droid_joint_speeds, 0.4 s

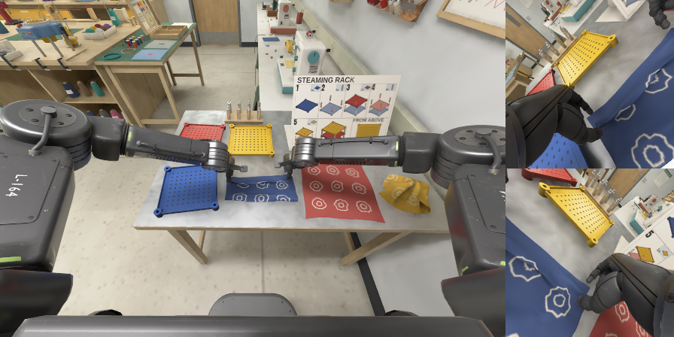R joints 90 37 -115 100 53 -54 76, 550 -130 33, -12 -1 -99, 99 8 -12, 16, tips 13 20 104, 13 59 105, 5 37 62, -8 34 55, -18 33 50. L joints 96 27 -124 101 54 -52 88, 533 84 33, -13 1 -99, -99 8 13, 16, tips 12 -20 104, 12 -59 105, 5 -36 62, -8 -33 55, -18 -33 50. Torso joints 700. Base. Head 0 50. Camera 132 0 565, 64 0 -77, 0 -100 0

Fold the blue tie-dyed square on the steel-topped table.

[0.11, 0.10, 0.01, 0.09, 0.09, 0.18, -0.41, 0.80, 0.000, 0.000, 0.000, 0.000, 0.000, 0.000, 0.000, 0.000, 0.000, 0.000, 0.000, 0.000, 0.000, 0.000, 0.000, 0.17, 0.14, -0.06, 0.15, -0.01, 0.24, -0.34, 0.81, 0.000, 0.000, 0.000, 0.000, 0.000, 0.000, 0.000, 0.000, 0.000, 0.000, 0.000, 0.000, 0.000, 0.000, 0.000, 0.002, 0.000, 0.000, 0.000, 0.00, 0.00]
